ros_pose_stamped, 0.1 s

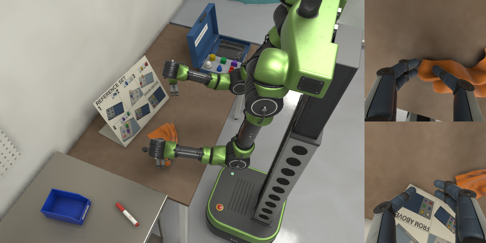R 560 -104 158, -4 -8 -100, -44 90 -5, 36, tips 0 -27 146, 12 26 147, -12 26 147. L 469 264 32, -1 0 -100, 38 -92 0, 28, tips 0 23 146, 12 -22 147, -12 -22 147. Base. Camera 48 952 1363, 25 -57 -78, -92 -40 -1
right_pose: {position: {x: 0.5595, y: -0.1036, z: 0.1585}, orientation: {x: 0.223, y: -0.974, z: 0.034, w: 0.030}}
right_gripper: {position: 0.0364}
right_thumb: {thumb_x: 0.0000, thumb_y: -0.0275, thumb_z: 0.1457}
right_index: {index_x: 0.0115, index_y: 0.0259, index_z: 0.1469}
right_middle: {middle_x: -0.0115, middle_y: 0.0262, middle_z: 0.1466}
left_pose: {position: {x: 0.4691, y: 0.2645, z: 0.0319}, orientation: {x: -0.981, y: -0.195, z: 0.003, w: 0.001}}
left_gripper: {position: 0.0279}
left_thumb: {thumb_x: 0.0000, thumb_y: 0.0230, thumb_z: 0.1455}
left_index: {index_x: 0.0115, index_y: -0.0219, index_z: 0.1469}
left_middle: {middle_x: -0.0115, middle_y: -0.0222, middle_z: 0.1469}
base: {forward: 0.0000, left: 0.0000, turn_left: 0.000}

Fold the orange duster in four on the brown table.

right_pose: {position: {x: 0.5594, y: -0.1037, z: 0.1585}, orientation: {x: 0.223, y: -0.974, z: 0.034, w: 0.030}}
right_thumb: {thumb_x: 0.0000, thumb_y: -0.0275, thumb_z: 0.1456}
right_index: {index_x: 0.0115, index_y: 0.0260, index_z: 0.1468}
right_middle: {middle_x: -0.0115, middle_y: 0.0263, middle_z: 0.1465}
left_pose: {position: {x: 0.4686, y: 0.2644, z: 0.0171}, orientation: {x: -0.981, y: -0.195, z: 0.002, w: 0.001}}
left_index: {index_x: 0.0115, index_y: -0.0220, index_z: 0.1468}
left_middle: {middle_x: -0.0115, middle_y: -0.0223, middle_z: 0.1469}
base: {forward: 0.0000, left: -0.0002, turn_left: 0.000}
